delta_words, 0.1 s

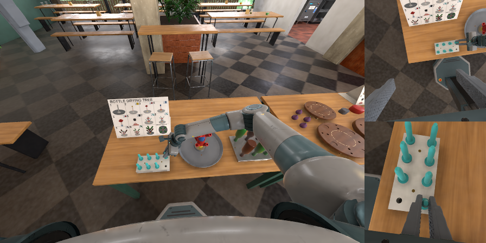R -110 744 339, -41 91 -3, -7 0 100, 14. L -384 96 289, 0 100 0, 100 0 7, 128. Base. Camera 819, 0 77 64, 100 0 0

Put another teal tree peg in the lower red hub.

R up 12 close 14 L right 0 tipaway 0
